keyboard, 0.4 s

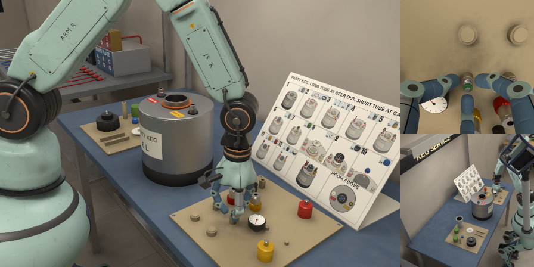R 82 519 659, -1 100 1, -11 -1 99, 25, tips 0 -21 146, 17 10 147, -18 10 147. Base. Camera 556, 0 43 90, 100 -1 0

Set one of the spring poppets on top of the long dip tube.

> f4 x2 thumb 0 3 1 index -2 -1 0 middle 2 -2 0
